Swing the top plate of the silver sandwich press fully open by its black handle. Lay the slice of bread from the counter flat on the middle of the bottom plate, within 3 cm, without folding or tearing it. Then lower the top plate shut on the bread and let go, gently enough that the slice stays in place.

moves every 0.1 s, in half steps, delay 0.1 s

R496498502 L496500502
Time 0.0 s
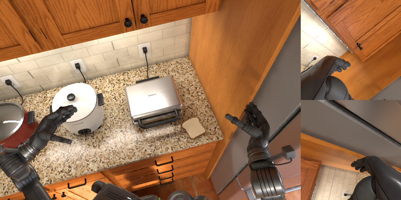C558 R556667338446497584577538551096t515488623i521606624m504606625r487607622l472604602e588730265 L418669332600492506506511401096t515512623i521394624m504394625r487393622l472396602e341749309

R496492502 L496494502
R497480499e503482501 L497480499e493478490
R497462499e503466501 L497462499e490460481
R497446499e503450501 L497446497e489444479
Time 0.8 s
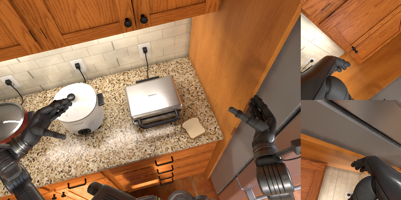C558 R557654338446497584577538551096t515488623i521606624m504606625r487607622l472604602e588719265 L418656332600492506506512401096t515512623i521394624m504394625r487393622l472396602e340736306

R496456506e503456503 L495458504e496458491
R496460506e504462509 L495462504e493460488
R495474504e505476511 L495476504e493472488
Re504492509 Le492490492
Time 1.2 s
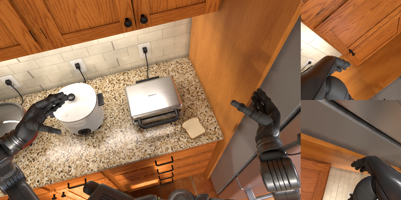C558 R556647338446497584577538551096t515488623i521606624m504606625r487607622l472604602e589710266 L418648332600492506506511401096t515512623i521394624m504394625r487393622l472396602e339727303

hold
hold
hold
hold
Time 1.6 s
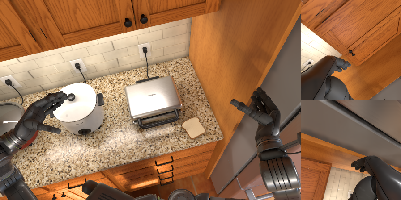C558 R556646338446497584577538551096t515488623i521606624m504606625r487607622l472604602e589709267 L418647332600492506506511401096t515512623i521394624m504394625r487393622l472396602e338726302

R487504514499500492500t500501500r500499500l500499500
R473514529496498486500t500506502i500497501m500498500r500497500l500498501
R458524544495496478500t500501501i500498501r500498500l500499501
R449532554495496472500t500509502i500497501r500496500l500498502
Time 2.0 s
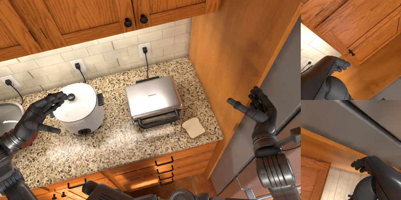C558 R554648341445501584579535551096t515491624i521604625m504605625r488604622l472603603e589709267 L418647332600492506506511401096t515512623i521394624m504394625r487393622l472396602e338726302

R442542564494496466500t500516503i500494502m500496501
R438552570493496464500t500504500i500496500m500495500r500496500
R437558572492494462500r500497500l500499501
R438562574494492461500t500495498i500499499m500496499r500495500
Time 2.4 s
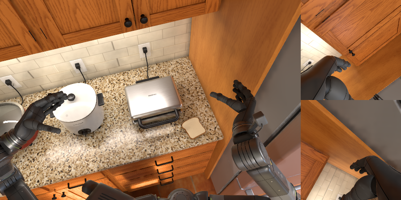C558 R543658353445517582583518552085t515500626i521598626m504601626r488600622l472601604e589706271 L418647332600492506506511401096t515512623i521394624m504394625r487393622l472396602e338726302

R442566573496492460500t500498499i500498500m500496500l500498501
R445570569496492460500t500501499i500495500m500495500r500495500l500496502
R448572566496490460500t500502500i500499500m500499500r500497500l500496502
R451574564496488460500t500512501i500495501m500497500r500496500l500496502
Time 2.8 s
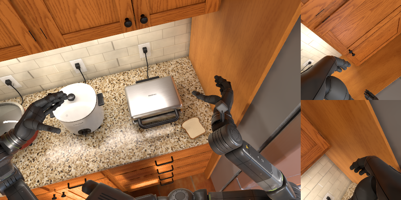C558 R532672367448534578583498556082t515498625i521594626m504595625r488595622l472597606e588703277 L418647333600492506506511401096t515512623i521394624m504394625r487393622l472396602e338726302

R455578563497488462500t500503500i500497500m500496500
R459582561499486461500t500504500i500498500m500498500r500496500l500497501
R463584557500486463500t500513500i500493500m500495500r500497500l500497501
R466588554500484463500t500502499i500499499r500496500l500497501e497506534
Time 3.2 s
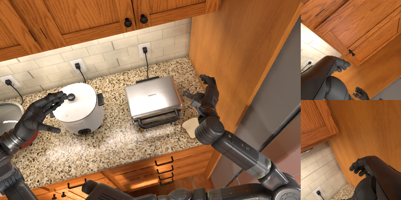C558 R524688379452548573574478563073t515504625i521592626m504593625r488591622l472592608e587701284 L418647333600492506506511401096t515512623i521394624m504394625r487393622l472396602e338726302

R471590549500484463500t500501499i500498499m500495500r500496500l500497501
R473592544501482462500t500499499i500497499m500495500r500495500l500495501
R475594539502482464500i500495500m500495500
R476598536502482464500t500509500i500495501m500498500r500495500l500496500e500536535
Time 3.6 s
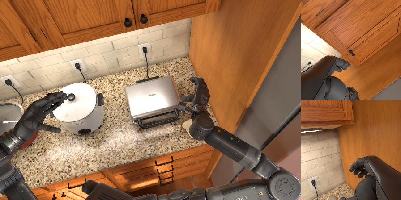C558 R519706388457560568559461571062t515509624i521586625m504586625r488585622l472587609e587703290 L418647333600492506506511401096t515512623i521394624m504394625r487393622l472396602e338726302

R477602532502482464500t500502500i500497500m500498500r500498500l500499500e501540532
R478604525504482464500t500504500i500495500m500495500r500495500l500496500
R477604517505482465500
R476606510507482465500t500504500i500495500m500495500r500495500l500496500
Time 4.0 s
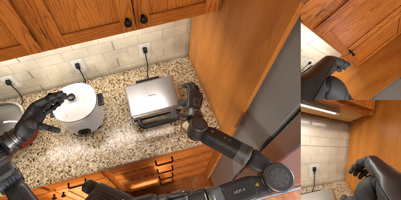C558 R515727394465568565539448576052t515514624i521581625m504582625r488581622l472583610e587711297 L418647333600492506506511401096t515512623i521394624m504394625r487393622l472396602e338726302

R473608503507482465500i500498500m500499500l500497500
R472610495508482464500t501512499i500494500m500497500
R470608485509482466500t500501500i500498500
R466608477509482466500t500506499i500495499m500497499
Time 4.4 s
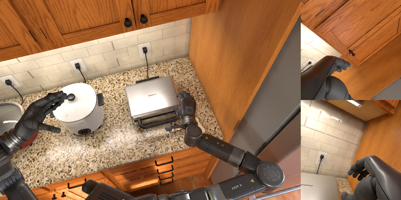C558 R511748394473572564516438576040t516522624i521576625m504578625r488577622l472579610e586726301 L418647333600492506506511401096t515512623i521394624m504394625r487393622l472396602e338726302

R465606469509484466500t499495501i500501500m500499500
R465600465508486468500
R467586464508490473500
R471572467507490475500t500498500i500501500
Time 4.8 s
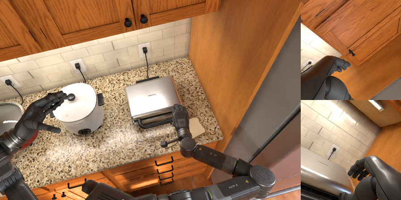C558 R505769388483573566494432573043t515518625i521575625m504577625r488577622l472579610e584741300 L418647333600492506506511401096t515512623i521394624m504394625r487393622l472396602e338726302

R477556473507492480500
R484540478504494485500
R491522489
hold
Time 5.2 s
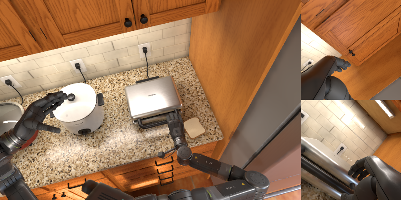C558 R501779384488572569482431570044t515517625i521576625m504577625r488577622l472579610e581751297 L418647333600492506506511401096t515512623i521394624m504394625r487393622l472396602e338726302

hold
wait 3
R499496498
hold
R499496498
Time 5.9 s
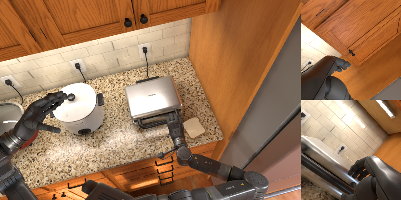C558 R501780383488572568482431570044t515517625i521576625m504577625r488577622l472579610e581752297 L418647333600492506506511401096t515512623i521394624m504394625r487393622l472396602e338726302

hold
hold
R495508513
R494520527
R493528534
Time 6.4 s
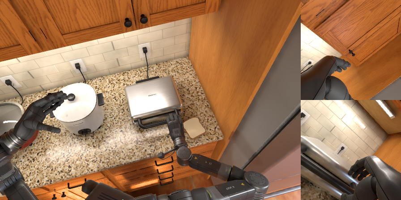C558 R501780384489572568482431570044t515517625i521576625m504577625r488577622l472579610e581752297 L418647333600492506506511401096t515512623i521394624m504394625r487393622l472396602e338726302

R493530534t500503500i500498500m500497500r500497500l500499500
R493526529t500506500i500495500m500495500r500495500l500497500e481528512
R495522524m500495500r500495500l500496500e485520511
R497512514t500505500i500495500m500495500r500495500
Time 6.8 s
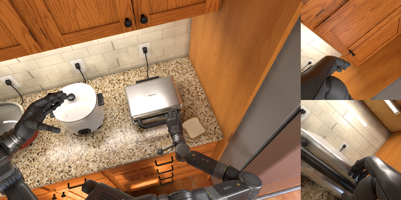C558 R500786390488572568482431570039t515519625i521574625m504574625r488575622l472578610e577760299 L418647333600492506506511401096t515512623i521394624m504394625r487393622l472396602e338726302

Rt500504500i500496500m500495500r500495500l500496500
Rt500504500i500496500m500495500r500495500l500496500
Rt500505500i500496500m500495500r500495500l500496500
R499498498t500505500i500496500m500495500r500495500l500495500
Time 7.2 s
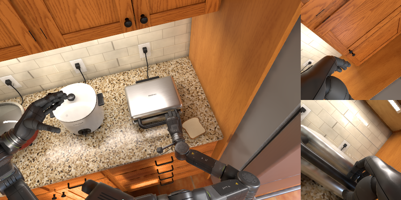C558 R500787392489572568482431570028t515525625i521568625m504567625r488568622l472573610e576761300 L418647333600492506506511401096t515512623i521394624m504394625r487393622l472396602e338726302

Rt500505500i500496500m500495500r500495500l500495500
Rt500505500i500495500m500495500r500495500l501494500
Rt500500499i500495500m500495500r500495500l501494500
Rt500499499i500495500m500495500r500495500l500494500
